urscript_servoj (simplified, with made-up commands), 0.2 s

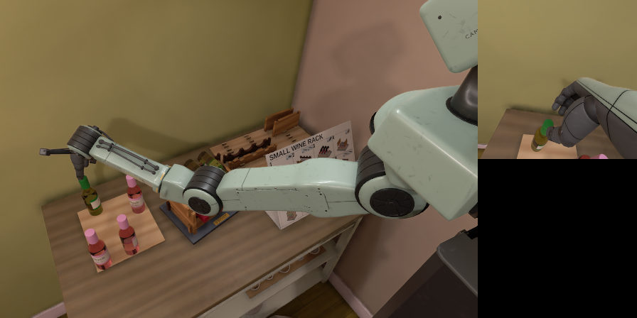R joints -46 56 47 -25 -71 63, 708 555 239, 7 27 -96, 98 -19 2, 38, tips 20 28 149, 31 85 150, 8 84 150, -13 48 80. Torso joints 753. Base. Camera -141 429 1012, 63 -34 -70, -42 -91 6
servoj([-0.7967, 0.9741, 0.8278, -0.4314, -1.2309, 1.1077])
rq_move(171)
set_thumb([0.020, 0.028, 0.149])
set_index([0.031, 0.085, 0.150])
set_middle([0.008, 0.084, 0.150])
set_ring([-0.013, 0.048, 0.080])
set_torso([0.753])
set_base([0.000, 0.000, 0.0000])

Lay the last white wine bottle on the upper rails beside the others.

servoj([-0.8022, 0.9929, 0.7621, -0.4477, -1.1965, 1.1985])
set_thumb([0.020, 0.028, 0.148])
set_index([0.031, 0.084, 0.150])
set_middle([0.008, 0.085, 0.150])
